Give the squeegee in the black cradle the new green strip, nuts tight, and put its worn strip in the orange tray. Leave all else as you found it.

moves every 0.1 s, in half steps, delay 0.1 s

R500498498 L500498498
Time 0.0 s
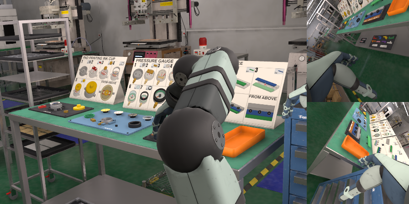C514 R605582507500600500453500588080t513490603i518589604m503590605r489590602e606545426 L511573450500600500546500411081t513510603i518411604m503411605r489410602e513543366

R500496498 L500496498
R500488498e500490502 L500488498e500490502
R500478498e498478502 L500478498e498478502
R500466498e498466502 L500468498e498466502
R500458498e500460502 L500460498e500460502
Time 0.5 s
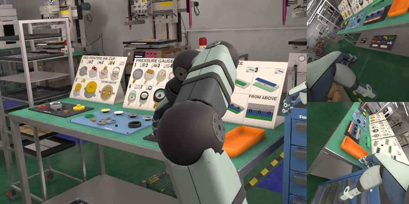C514 R605579507500600500453500588080t513490603i518589604m503590605r489590602e606543426 L511570450500600500546500411081t513510603i518411604m503411605r489410602e513540366

R500448498e504456501 L500450498e504456503
R500444498e508456501 L503444496e508456503
R502450498e504458503 L503450496e506456503
R503458496e500458502 L500456498e500458502
R500460498e498458502 L500458500e498458502
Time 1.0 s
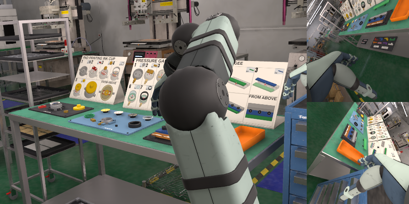C514 R605566507500600500453500588080t513490603i518589604m503590605r489590602e607531426 L511557450500600500546500411081t513510603i518411604m503411605r489410602e515529366

R498456498e500458502 L500456498e500458502
R500458498e500460502 L500458498e498460502
R502458498e500460502 L500458498e500460502
R500456498e500458502 L500456498e500458502
R500456498e500458502 L500456498e500458502
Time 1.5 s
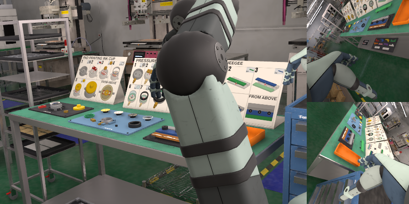C514 R605554507500600500453500588080t513490603i518589604m503590605r489590602e607520426 L511545450500600500546500411081t513510603i518411604m503411605r489410602e514517366

R501460496e498460502 L501460496e498460502
R500460498e500460502 L501460496e498460502
R500458498e500460502 L500458498e500460502
R500458498e500460502 L500460498e500460502
R500460498e500460502 L502460498e500460502
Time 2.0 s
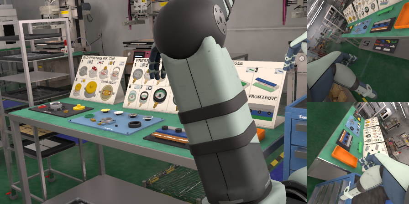C514 R605543507500600500453500588080t513490603i518589604m503590605r489590602e607508426 L511534450500600500546500411081t513510603i518411604m503411605r489410602e514506366

R500458498e500460502 L500456498e500460502
R501458496e500460502 L500458498e500458502
R503458496e500460502 L500460498e498458502
R500464498e496460501 L501464496e494460499
R500472498e492464503 L501472496e490464499
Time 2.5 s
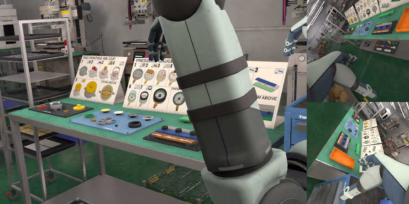C514 R605532507500600500453500588080t513490603i518589604m503590605r489590602e607497426 L511523450500600500546500411081t513510603i518411604m503411605r489410602e514495366

R500484498e494478501 L500484498e494478501
hold
hold
hold
hold
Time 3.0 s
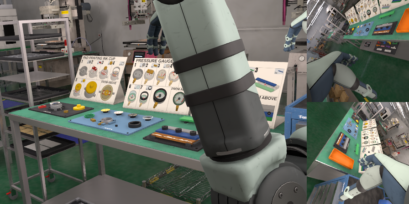C514 R605530507500600500453500588080t513490603i518589604m503590605r489590602e606492426 L511521450500600500546500411081t513510603i518411604m503411605r489410602e513490366

E499500
E487507
E464519
E444529
E441531
E458521
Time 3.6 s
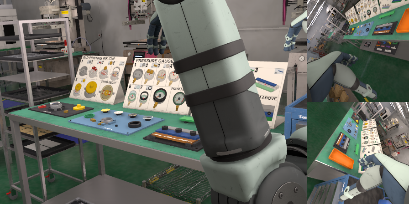C514 R605530507500600500453500588080t513490603i518589604m503590605r489590602e606492425 L511520450500600500546500411081t513510603i518411604m503411605r489410602e513490366

hold
hold
hold
hold
hold
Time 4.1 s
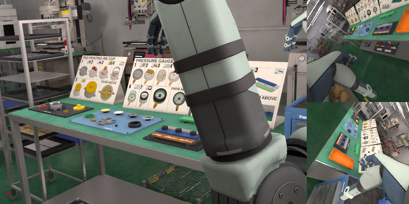C514 R605530507500600500453500588080t513490603i518589604m503590605r489590602e606492425 L511520450500600500546500411081t513510603i518411604m503411605r489410602e513490366

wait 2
B504502499
B510507499
B516511498
B523515497
B529519495
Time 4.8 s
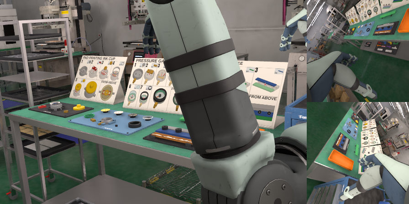C514 R601530510500600500454500589080t513490603i518589604m503590605r489590602e602492428 L507520453500600500546500411081t513510603i518411604m503411605r489410602e509490368

R496498499 B535523495
B540527494
B545530493
B548532493
B552535493
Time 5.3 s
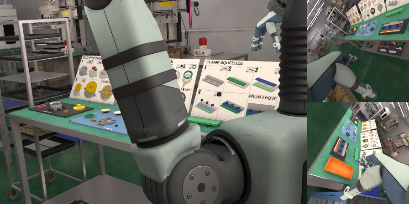C514 R582530522500600500456500590080t513490603i518589604m503590605r489590602e583492439 L486520468500600500544500410081t513510603i518411604m503411605r489410602e489490382

B555537492
B558538491
B559538491
B561540491
B560540492
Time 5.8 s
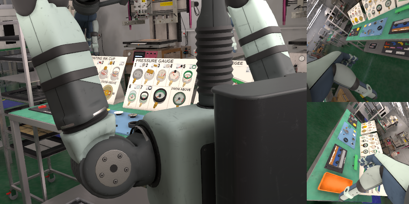C514 R555530540500600500458500591080t513490603i518589604m503590605r489590602e554492456 L457520489500600500541500409081t513510603i518411604m503411605r489410602e458490402

B559539492
B558538492
B555536492
B553535492
B550533492
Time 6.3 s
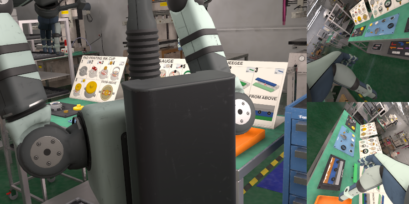C514 R527530559500600500461500592080t513490603i518589604m503590605r489590602e523492476 L428521511500600500538500407081t513510603i518411604m503411605r489410602e426490425

B546531493
B540527494
B536524495
B530520496
B524516496
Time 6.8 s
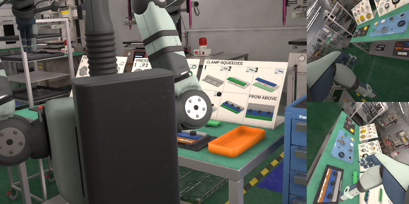C514 R507530573500600500463500593080t513490603i518589604m503590605r489590602e501492491 L407520528500600500536500407081t513510603i518411604m503411605r489410602e402490442

B517511497
B512507498
hold
hold
hold
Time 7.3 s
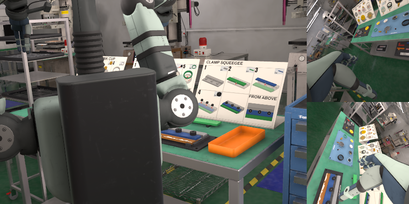C514 R502530578500600500464500593080t513490603i518589604m503590605r489590602e493492497 L402520533500600500535500406081t513510603i518411604m503411605r489410602e394490449

hold
hold
hold
hold
hold
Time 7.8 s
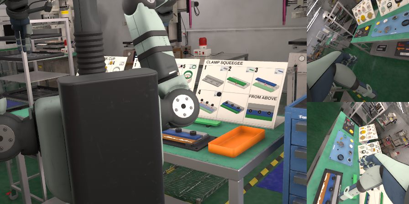C514 R502530578500600500464500593080t513490603i518589604m503590605r489590602e493492497 L402520533500600500535500406081t513510603i518411604m503411605r489410602e394490449

hold
B501501499
B504504494
B509510486
R496500501 B515516478
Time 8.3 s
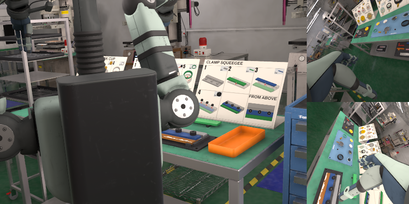C514 R503530578500600500465500594080t513490603i518589604m503590605r489590602e493492497 L402520534500600500534500406081t513510603i518411604m503411605r489410602e393490450

B520521470
B525526463
B529530457
B534535450
B538538444
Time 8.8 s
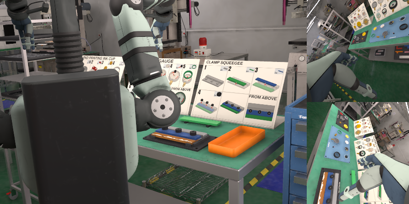C514 R504530580500600500478500598080t513490603i518589604m503590605r489590602e484492501 L398520551500600500521500402081t513510603i518411604m503411605r489410602e380490466

L497500499 B541541439
B544544435
B547546431
B549548429
B552550426
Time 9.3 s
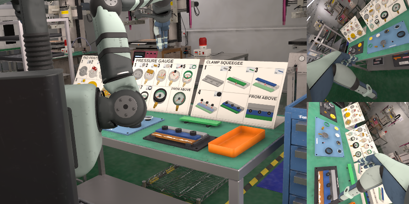C514 R506530584500600500502500600080t513490603i518589604m503590605r489590602e469492511 L397520580500600500497500400081t513510603i518411604m503411605r489410602e360490501

B552550425
B551550425
B551550425
B551549427
B549547430
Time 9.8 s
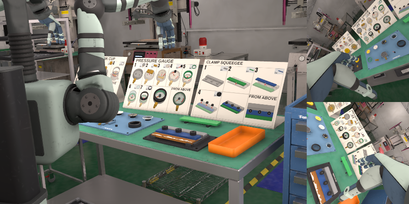C514 R511530587500600500530500595080t513490603i518589604m503590605r489590602e455492527 L404520614500600500469500405081t513510603i518411604m503411605r489410602e347490548

B546545433
B543543436
B540540441
B536537446
B533533452
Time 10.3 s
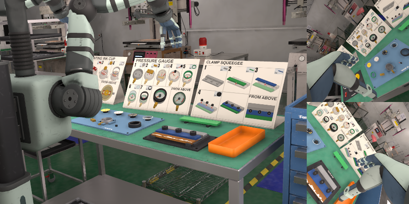C514 R515530589500600500552500586080t513490603i518589604m503590605r489590602e446492544 L418520641500600500448500415081t513510603i518411604m503411605r489410602e346490591

B528528459
B523524466
B517519473
B512513481
B507508489
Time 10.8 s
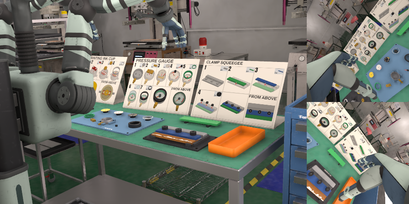C514 R518530590500600500563500578080t513490603i518589604m503590605r489590602e443492555 L428521654500600500437500423081t513510603i518411604m503411605r489410602e351490617

hold
hold
hold
hold
hold
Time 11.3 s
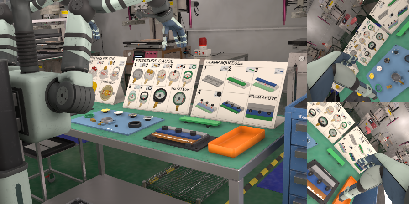C514 R518530589500600500564500577080t513490603i518589604m503590605r489590602e443492557 L429520654500600500436500423081t513510603i518411604m503411605r489410602e352490620

hold
hold
hold
hold
hold
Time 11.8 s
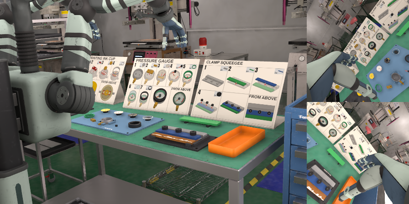C514 R518530589500600500564500577080t513490603i518589604m503590605r489590602e443492557 L429520654500600500436500423081t513510603i518411604m503411605r489410602e352490620

Ri501500500r500489501
Rm501500500r500467495
Ri502500500m502500500r501449473
Rr502458459
Rr502480461
hold
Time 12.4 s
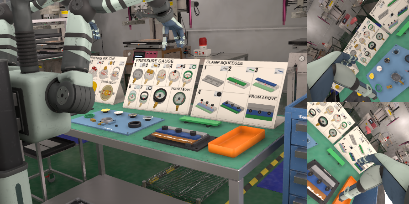C514 R518530589500600500564500577080t513490603i520589604m505590605r491538577e443492557 L429520654500600500436500423081t513510603i518411604m503411605r489410602e352490620

Rr500500492
hold
Rr500500499
Re497494487
Ri500499501e494490478
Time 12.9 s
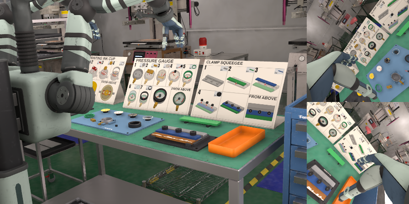C514 R518530589500600500564500577080t513489603i520589604m505590605r492534556e443492557 L429520654500600500436500423081t513510603i518411604m503411605r489410602e352490620

R501510496500502500500t500504501i500494501m500496500
R505530495500508500500t500507501i500490501m500493500
R509556496500514500500t500509501i500490500m500490500
R514580496500516500500t500510500i500493499m500490500
R519594493500518500500t500511500i500494499m500489500
